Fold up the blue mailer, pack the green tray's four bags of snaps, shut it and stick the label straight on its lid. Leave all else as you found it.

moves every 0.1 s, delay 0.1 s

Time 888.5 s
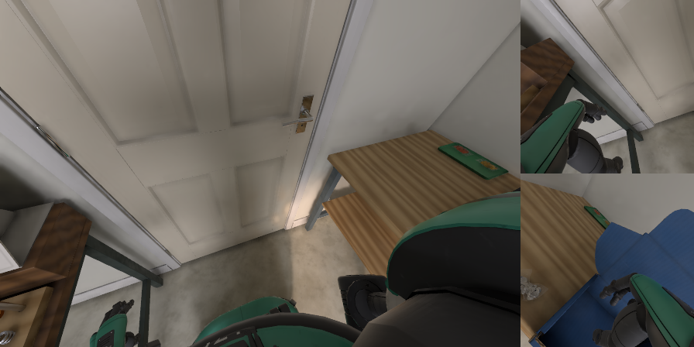C548 R650611276509599506582489556050t514514624i528579628m503579625r490540565l479539559e554605260 L411671252490598514557517420077t515487624i521394624m504394626r487393621l479462554e437583154 E480542

R477493540497502505500i498499498
R476502543497502505500t501501500
R477507543497502505500
R481515537i499500500
R486522528499500502500e487503488
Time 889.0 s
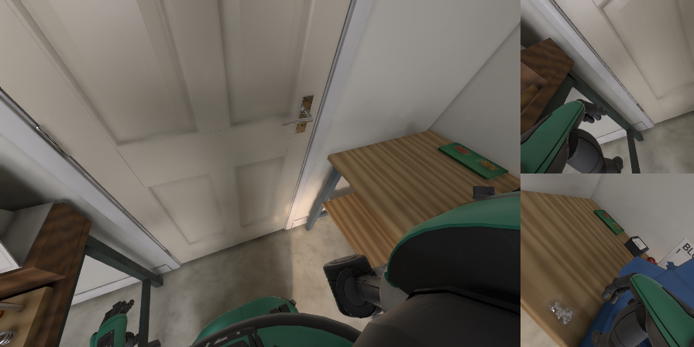C548 R638607295501600501585498553052t515513624i525580626m505580625r490540566l479539559e548603268 L411671252490599514557517420077t515487624i521394624m504394626r487393621l479462554e437583154 E480542

R490529521i499499499m501499500e493507472
R493530515500500500500e497508468
R496520509e498505480
Re499502492
R500500501
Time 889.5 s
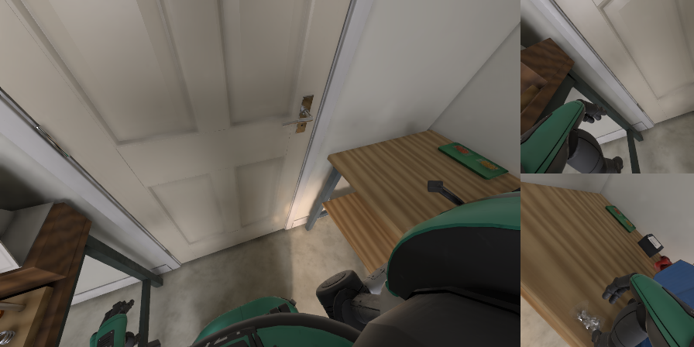C548 R633620306500600500585500553051t515514624i524579625m506579625r490540566l479539559e544605258 L411671252490598514557517420077t515487624i521394624m504394626r487393621l479462554e437583154 E480542

hold
hold
hold
R500499499
hold
R500500499
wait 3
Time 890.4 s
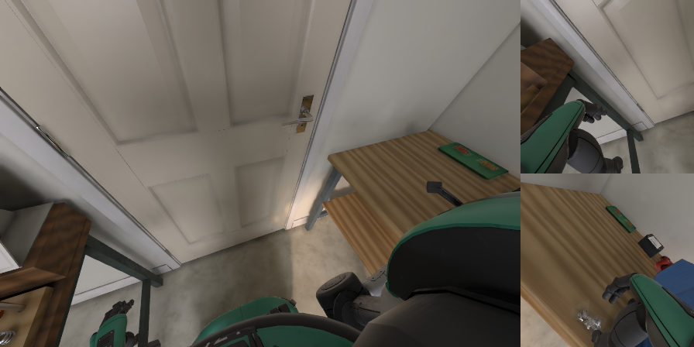C548 R633620306500600500585500553051t515514624i524579625m506579625r490540566l479539559e544606258 L411671252490599514557517420077t515487624i521394624m504394626r487393621l479462554e437583154 E480542

R499511499e500502489
R498521498e500503478
R498524498e502503474
R499520499e504501476
R500516500e504500481
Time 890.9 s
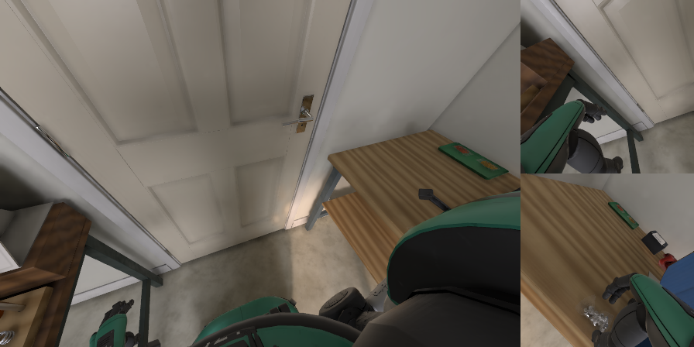C548 R632628305500600500585500553051t515514624i524579625m506579625r490540566l479539559e544606251 L411671252490599514557517420077t515487624i521394624m504394626r487393621l479462554e437583154 E480542

R500513500e503500487
Re501500493
R499502500
hold
hold
R500500500
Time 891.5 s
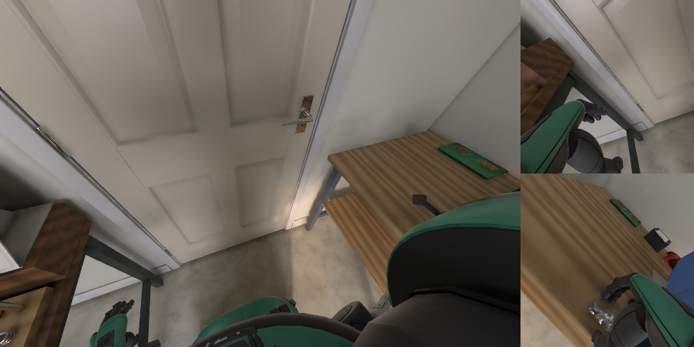C548 R632632305500600500585500553051t515514624i524579625m506579625r490540566l479539559e546607245 L411671252490599514557517420077t515487624i521394624m504394626r487393621l479462554e437583154 E480542

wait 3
R500500501
hold
R500500500
hold
Rt500505500i500495500m500496500
hold
Rt500505500i500495500m500496500
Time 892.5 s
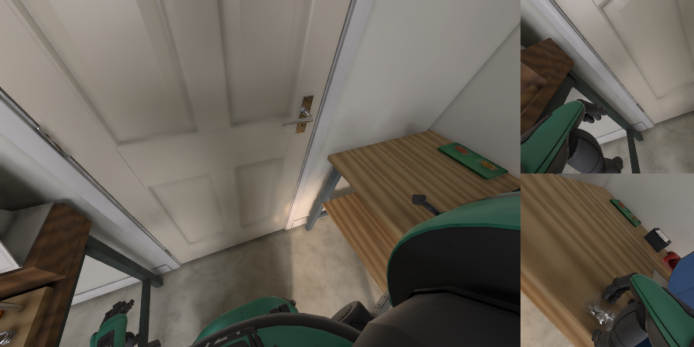C548 R632632305500600500585500553046t515516624i524577625m506577625r490540566l479539559e546607245 L411671252490599514557517420077t515487624i521394624m504394626r487393621l479462554e437583154 E480542

Rt500504500i500496500m500496500
Rt500504500i500496500m500496500
Rt500504500i500496500m500496500
Rt500504500i500496500m500496500
Rt500504500i500496500m500496500
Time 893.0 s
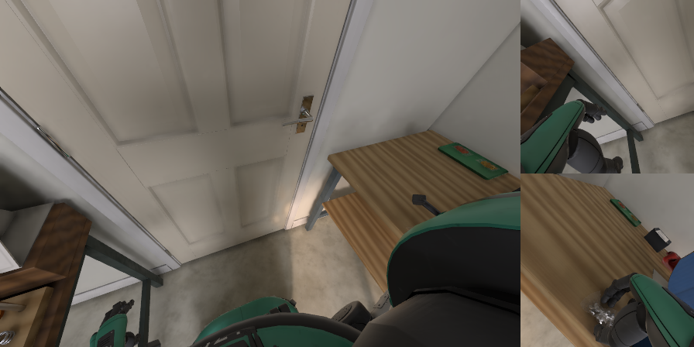C548 R632632305500600500585500553033t515522624i524570625m506571625r490540566l479539559e546607245 L411671252490599514557517420077t515487624i521394624m504394626r487393621l479462554e437583154 E480542

Rt500504500i500496500m500496500
Rt500504500i500496500m500496500
Rt500504500i500496500m500496500
Rt500504500i500496500m500496500
Rt500504500i500496500m500496500
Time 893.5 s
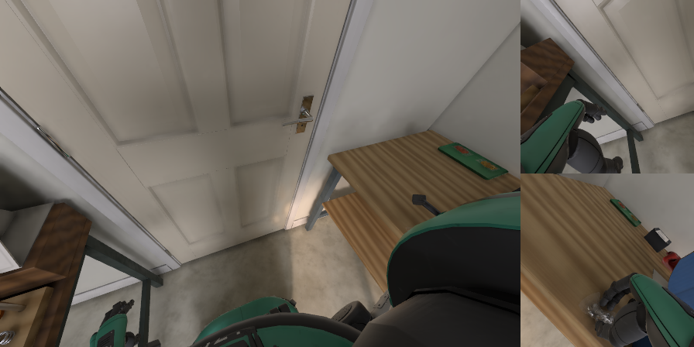C548 R632632305500600500585500553021t515528624i524564625m506565625r490540566l479539559e546607245 L411671252490599514557517420077t515487624i521394624m504394626r487393621l479462554e437583154 E480542

Rt500504500i500496500m500496500
Rt500505500i500496500m500495500
Rt500505500i500495500m500495500
Rt500505500i500495500m500495500
Rt500506500i500495500m500495500
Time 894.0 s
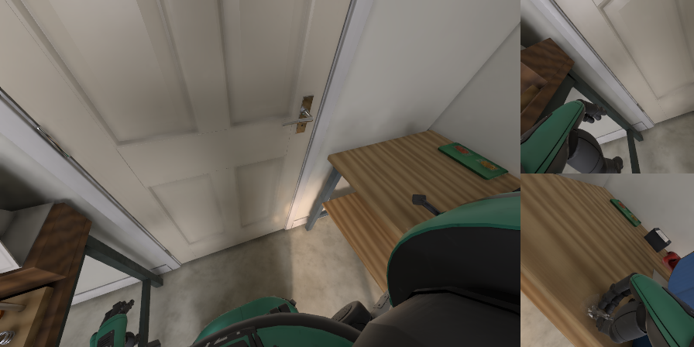C548 R632632305500600500585500553010t515533625i524558626m506559625r490540566l479539559e546607245 L411671252490599514557517420077t515487624i521394624m504394626r487393621l479462554e437583154 E480542

Rt500506500i500494500m500494500
Rt500507499i499494499m500494499
Rt500508499i499493499m500493499
Rt500509499i499494498m500493499
Rt500505499m500494499
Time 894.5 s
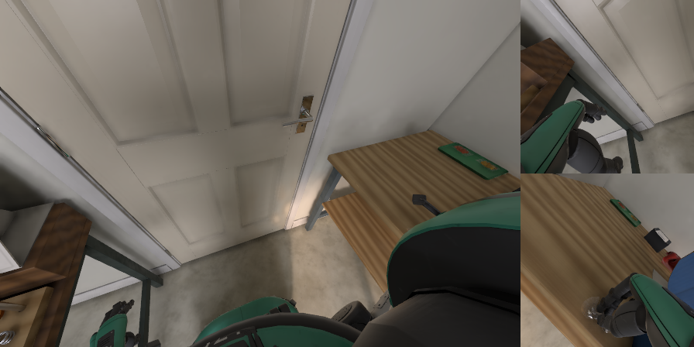C548 R632632305500600500585500553000t515538626i524552626m507552626r490540566l479539559e546607245 L411671252490599514557517420077t515487624i521394624m504394626r487393621l479462554e437583154 E480542

Rt501511497m499496498
Rt501517494i498493498m498493496r500500497l500500498
Rt502522492i497491497m498491495l501500497
Rr500500497
Rr500500497l501501498
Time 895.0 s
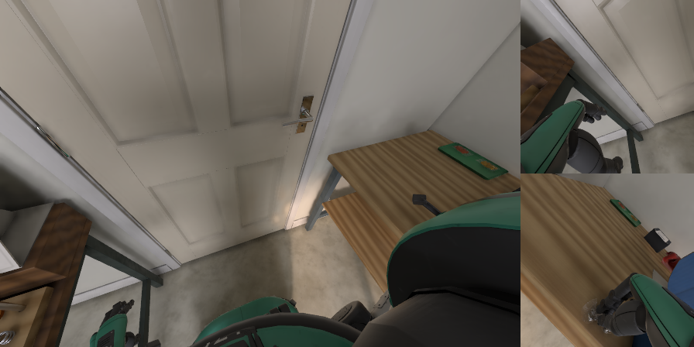C548 R632632305500600500585500553000t514537626i524550626m506551626r490540563l479539557e546607245 L411671252490599514557517420077t515487624i521394624m504394626r487393621l479462554e437583154 E480542

R500501500l500500498
Rr500500497l500500498
Rr500500497l500500498
Rl500501498
Rr499501497l500501498
Rl500501498
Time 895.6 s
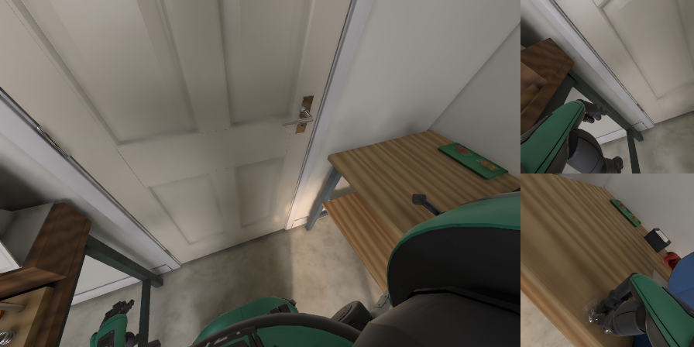C548 R632632305500600500585500553000t514538626i524550626m505551626r491540559l479540553e546607245 L411671252490599514557517420077t515487624i521394624m504394626r487393621l479462554e437583154 E480542

R500500500
R501494500r500501499l500501499e507501494
R502487500e515501488
R503482500r500502499e520500486
R503478501e523498486
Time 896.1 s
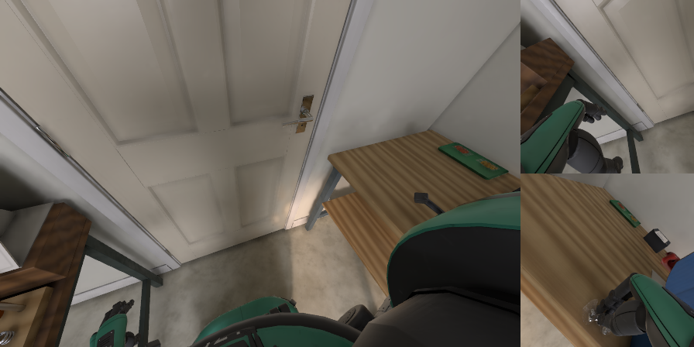C548 R632630305500600500585500553000t515538626i524550626m505551627r490542556l478542551e548607242 L411671252490599514557517420077t515487624i521394624m504394626r487393621l479462554e437583154 E480542

R505473500e529497485
R506468500e530496491
R507466499
R507467500
R505479500
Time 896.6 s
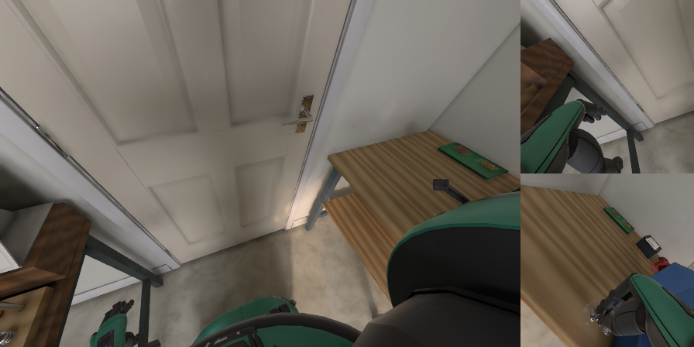C548 R634616305500600500585500553000t515538626i524550626m505551626r490543556l478542551e561605238 L411671252490598514557517420077t515487624i521394624m504394626r487393621l479462554e437583154 E480542

hold
hold
hold
hold
hold
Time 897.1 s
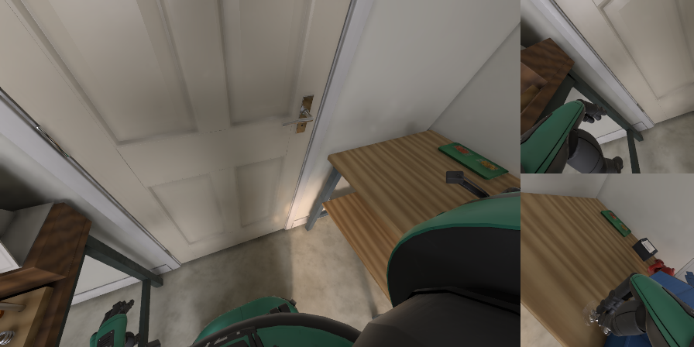C548 R636611305500600500585500553000t514538626i524550626m505551626r490543556l478542551e565605240 L411671252490599514557517420077t515487624i521394624m504394626r487393621l479462554e437583154 E480542

hold
hold
hold
hold
hold
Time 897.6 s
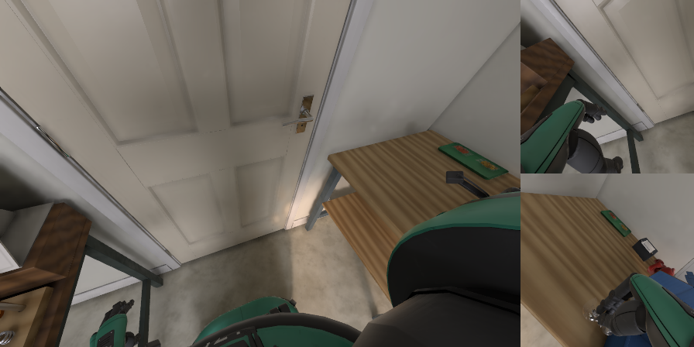C548 R636611305500600500585500553000t514539626i524550626m505551626r490543556l478542551e565605240 L411671252490599514557517420077t515487624i521394624m504394626r487393621l479462554e437583154 E480542

hold
hold
hold
hold
hold
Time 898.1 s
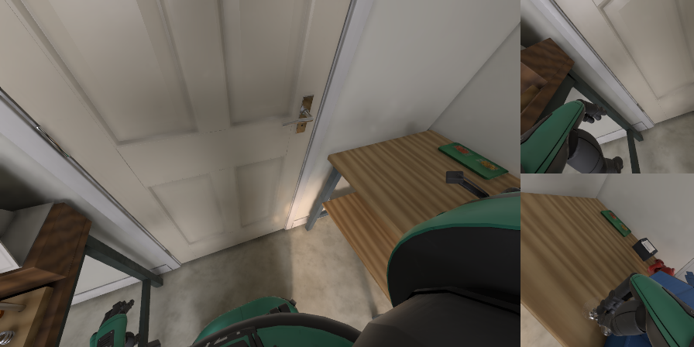C548 R636611305500600500585500553000t515539625i524549625m505550626r490543556l478542551e565605240 L411671252490599514557517420077t515487624i521394624m504394626r487393621l479462554e437583154 E480542

hold
R507490480503498495500
R514482461506497491500t502513495m500495497
R519485450505497493500
R523494450502499497500
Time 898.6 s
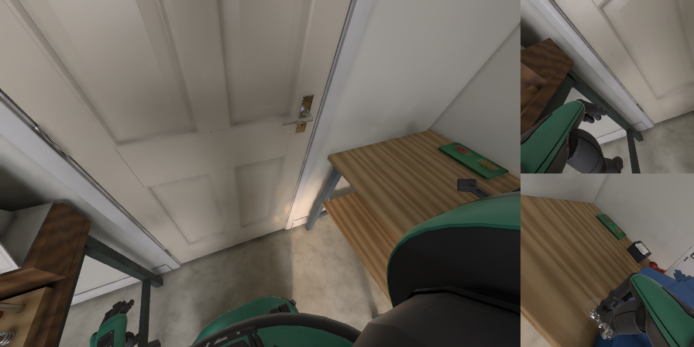C548 R638608300504600503584495555000t515545624i524549625m505548625r490543556l478542551e563605234 L411671252490599514557517420077t515487624i521394624m504394626r487393621l479462554e437583154 E480542

R526503451
R525510456e496500495
R518522468e487506515
R511532482e481508526
R506535493e482507526
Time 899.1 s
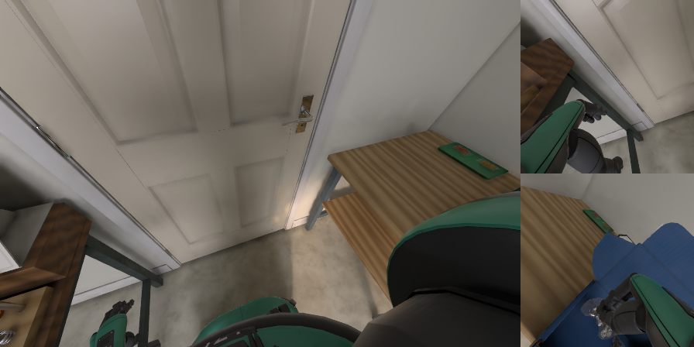C548 R650608276508599506582490556000t515545624i524549625m506548625r490543556l478542551e560604229 L411671252490598514557517420077t515487624i521394624m504394626r487393621l479462554e436583154 E480542

R504532498e485505523
R502527500e487504522
R501522500e489502522
R500520500e490501522
R500519500e492501520
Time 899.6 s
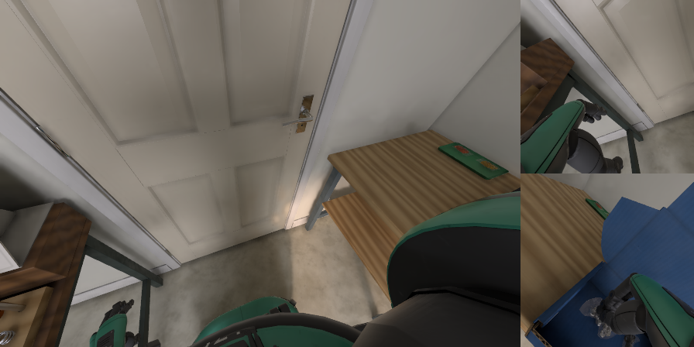C548 R653625273508599506582490556000t515545624i524549625m506548625r490543556l478542551e552607241 L411671252490598514557517420077t515487624i521394624m504394626r487393621l479462554e437583154 E480542

R500512501e495500513
hold
hold
hold
hold
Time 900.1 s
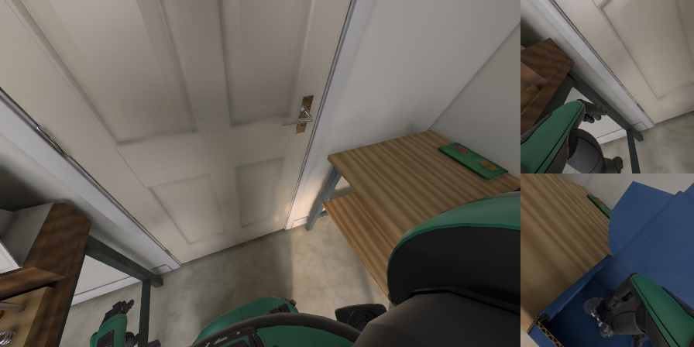C548 R653630273509599506582490556000t515545624i524549625m506548625r490543556l478542551e550607246 L411671252490599514557517420077t515487624i521394624m504394626r487393621l479462554e437583154 E480542

hold
hold
hold
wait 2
R500502500e500500504
Rt501507497i499498499m500500499r500500501l500500501e499500508
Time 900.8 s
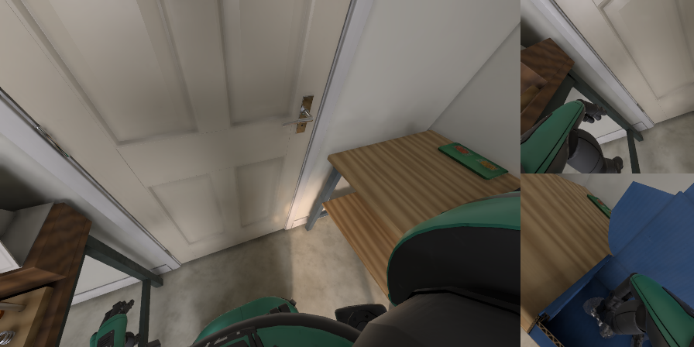C548 R653630273509599506582490556000t515545624i524549625m506548625r490543556l478542551e550607246 L411671252490599514557517420077t515487624i521394624m504394626r487393621l479462554e437583154 E480542

R500502500t500490500i502514502m501514501r500497503l501499504
Rt500473501i500525501m501522501r500497506l501498506
Rt500469501i500523500m501525501r500499505l501498507
R500497500i498522497m500518500r500500504l500499504
R499483501t500491500i498515497l500499502e504499515
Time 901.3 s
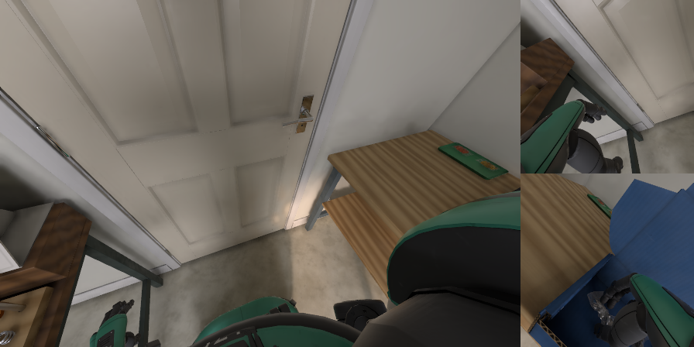C548 R653631273509599506582490556038t515519625i524573626m507572626r490540562l479539558e550607248 L411671252490599514557517420077t515487624i521394624m504394626r487393621l479462554e437583154 E480542

R498467500t500498500i499505499r500500502l500500501e508498526
R497457501i500498501r500500502e512497522
R495455502i501496501m500501500r500500502e515497511
R489454510r500500502e512498508
R484458519500499501500e508498510
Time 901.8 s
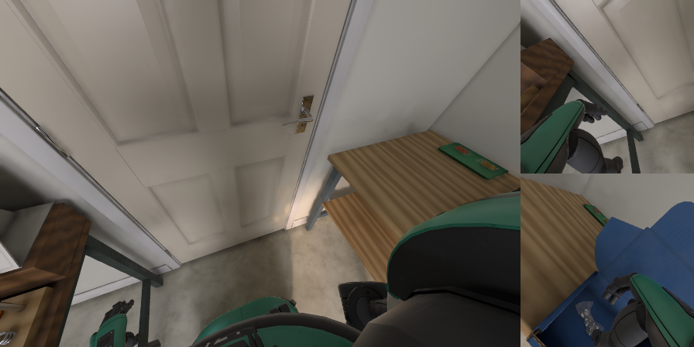C548 R651613274509599506583489555049t515515624i524579625m506579625r490540565l479539560e554606256 L411671252490599514557517420077t515487624i521394624m504394626r487393621l479462554e437583154 E480542

R480471534e499498514
R479486546e490497515
R479494552500498500500e486498513
R480495553500498500500e490498509
R485494553
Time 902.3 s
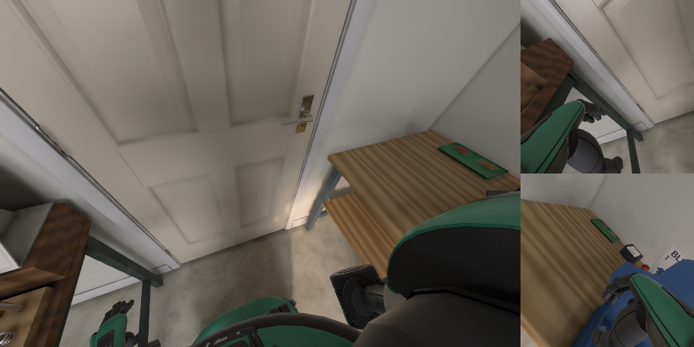C548 R641602294509599506581489557049t515515624i524579625m506579625r490540566l479539560e552605262 L411671252490599514557517420077t515487624i521394624m504394626r487393621l479462554e437583154 E480542

R492494554500499501500
R502492555
R510491555500500501500
R516491553
R517491549
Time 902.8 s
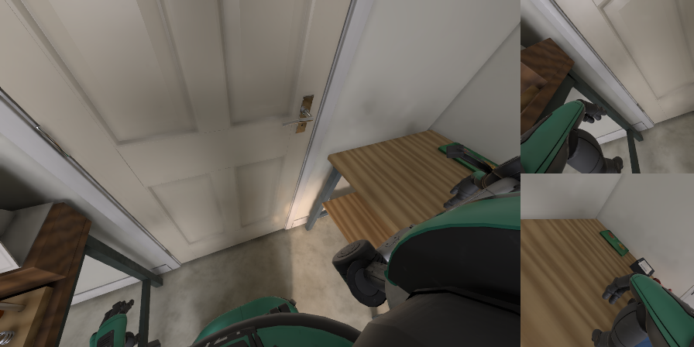C548 R640598322507600505581491557049t515515624i524579625m506579625r490540566l479539560e556601273 L411671252490599514557517420077t515487624i521394624m504394626r487393621l479462554e437583154 E480542

R512494531500500500500
hold
hold
hold
hold
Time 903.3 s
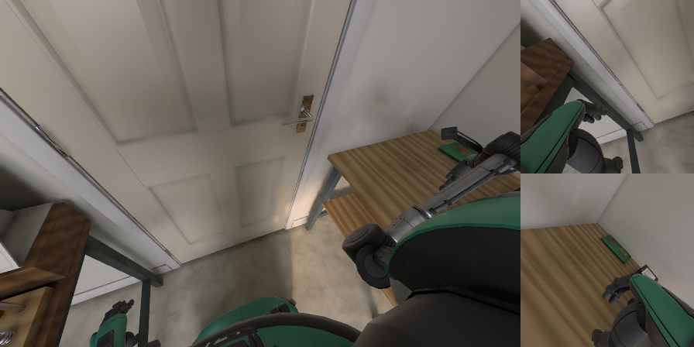C548 R644596333507600505581492557049t515515624i524579625m506579625r490540566l479539560e562597280 L411671252490599514557517420077t515487624i521394624m504394626r487393621l479462554e437583154 E480542

hold
B502496500
B506489500
B511481500
B516474500
B520466501
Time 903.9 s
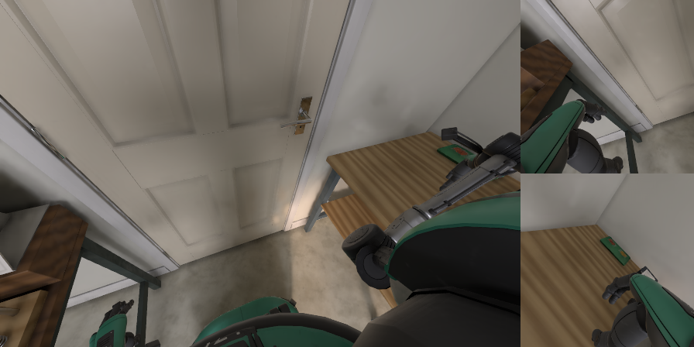C547 R644596333507600505581491557049t515515624i524579625m506579625r490540566l479539560e563597281 L412671253490598515557517420077t515487624i521394624m504394626r487393621l479462554e437583155 E480542

R501501502 B523459501
B527453501
B530448501
B533444501
B534440501
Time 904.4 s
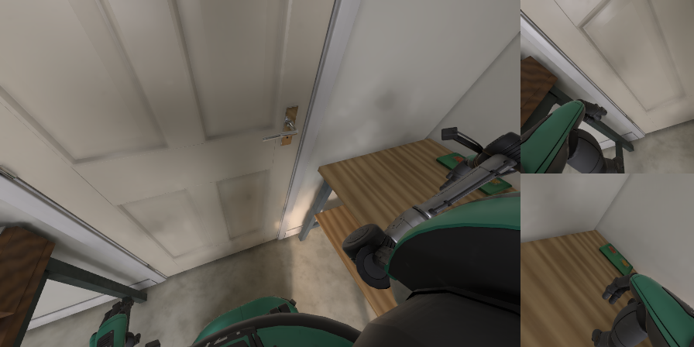C548 R644596333507600505581491557049t515515624i524579625m506579625r490540566l479539560e562597281 L411671252490598514557517420077t515487624i521394624m504394626r487393621l479462554e437583154 E480542

B536438501
B536437501
B537437500
B536437501
B535439501
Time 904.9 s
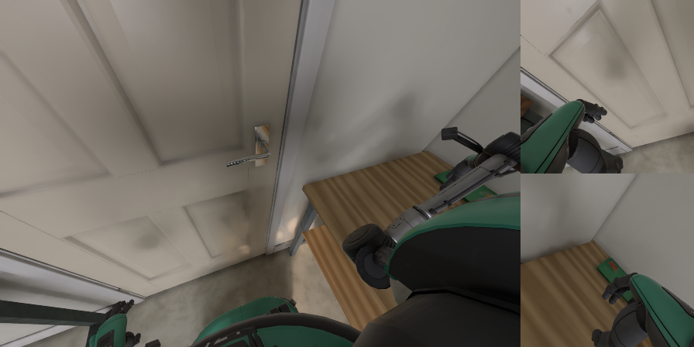C548 R644596333507600505581491557049t515515624i524579625m506579625r490540566l479539560e562597280 L411671252490599514557517420077t515487624i521394624m504394626r487393621l479462554e437583154 E480542

B533443501
B531447500
B528452501
B525457501
B521464501
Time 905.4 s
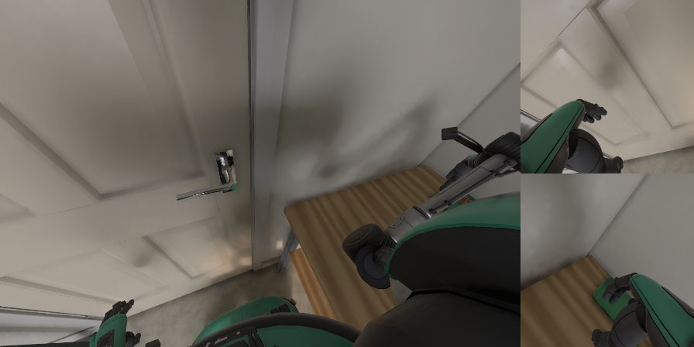C548 R644596333507600505581492557049t515515624i524579625m506579625r490540566l479539560e562597280 L411671252490599514557517420077t515487624i521394624m504394626r487393621l479462554e436583153 E480542

B516471500
B512479500
B508487500
hold
hold
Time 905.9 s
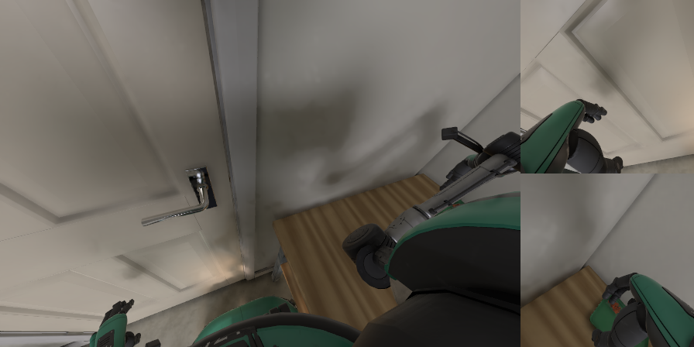C548 R644597332507600505581492557049t515515624i524579625m506579625r490540566l479539560e561597280 L411671252490599514557517420077t515487624i521394624m504394626r487393621l479462554e436583153 E480542

hold
hold
hold
hold
hold
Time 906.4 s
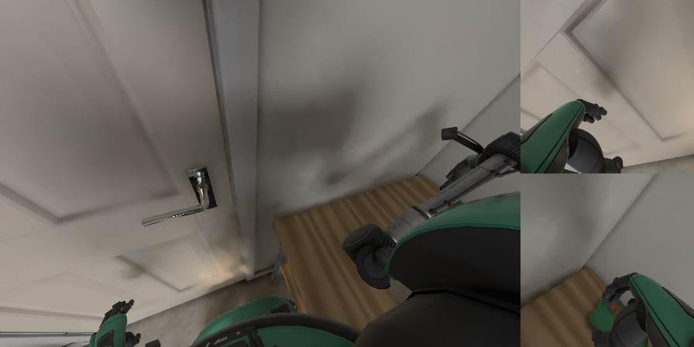C548 R644596333507600505581491557049t515515624i524579625m506579625r490540566l479539560e562597280 L411671252490599514557517420077t515487624i521394624m504394626r487393621l479462554e437583154 E480542

hold
R515504499496495496500
R530510498492490493500
R538514497490487492500
R538514498490487491500
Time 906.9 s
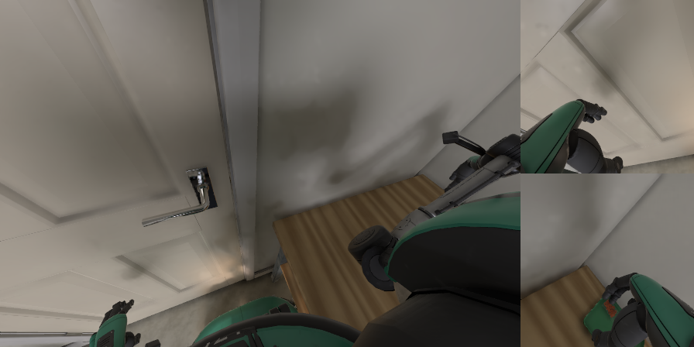C548 R650598332512599500577491563049t515515624i524579625m506579625r490540566l479539560e567596279 L411671252490599514557517420077t515487624i521394624m504394626r487393621l479462554e437583154 E480542

R538512498490487491500
R537512497490487491500
R537513497491486491500
R537514497491486491500
R537514497490487490500
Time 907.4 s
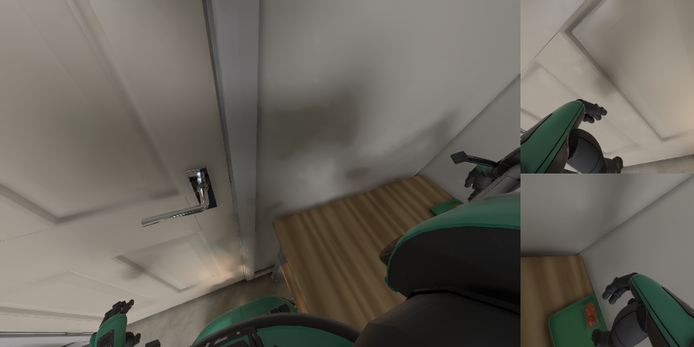C548 R668604331526596487561494579049t515515624i524579625m506579625r490540566l479539560e581593273 L411671252490599514557517420077t515487624i521394624m504394626r487393621l479462554e437583154 E480542

R535515497491488491500
R526523498494491494500
R518528497
R509521498499498498500
hold
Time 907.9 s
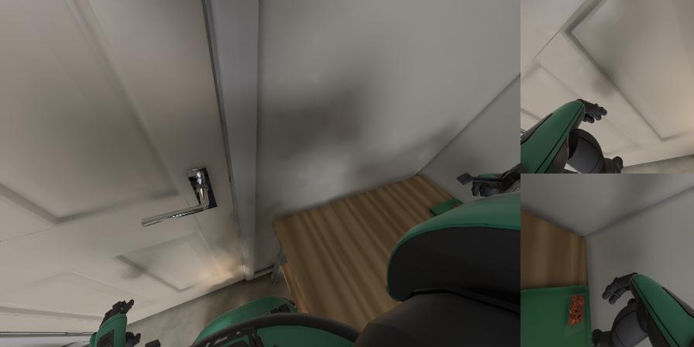C548 R686615329541589479544501590049t515515624i524579625m506579625r490540566l479539560e591589270 L411671252490599514557517420077t515487624i521394624m504394626r487393621l479462554e437583154 E480542

hold
R499500500
R500502500
R500512501
R500523502
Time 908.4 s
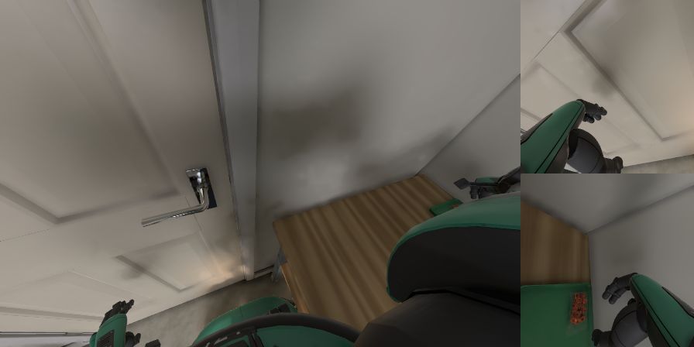C548 R687618329542588480543500590049t515515624i524579625m506579625r490540566l479539560e591589269 L411671252490599514557517420077t515487624i521394624m504394626r487393621l479462554e437583154 E480542

R499528502
R499524502
R499519501
R500514500
R500508500
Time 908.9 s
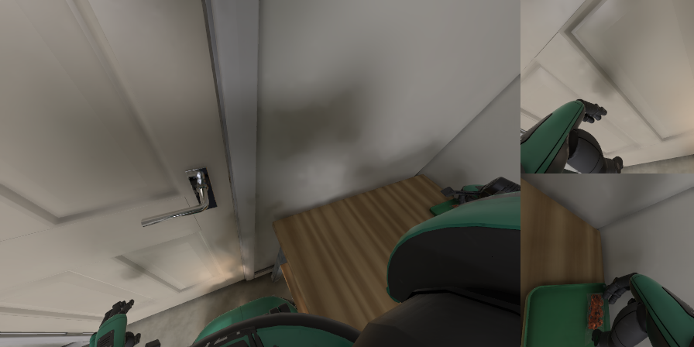C548 R687629329542588479543500590049t515515624i524579625m506579625r490540566l479539560e590590269 L411671252490599514557517420077t515487624i521394624m504394626r487393621l479462554e437583154 E480542

hold
Ri500500501
hold
Rt500503500i500498501m500497500
Rt500508500i500493500m500491500
Rt500512500i501488500m500488500
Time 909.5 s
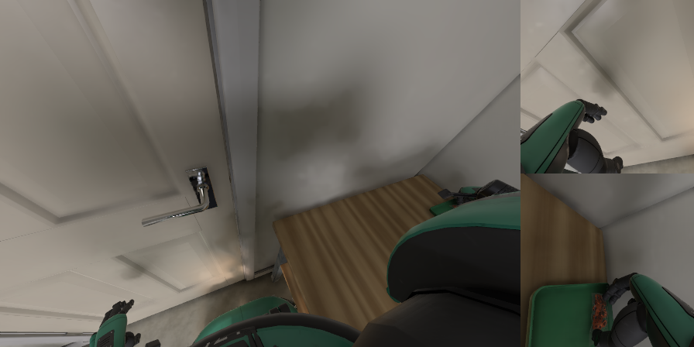C548 R687631330543588480543500590048t515515624i523577626m506578625r490540566l479539560e590591269 L411671252490599514557517420077t515487624i521394624m504394626r487393621l479462554e437583154 E480542

Rt500511500i501487500m500488500
Rt500511500i500499499m500487500
Rt500511500m500492500
Rt500510500m500494500
Rt500505500m500496500
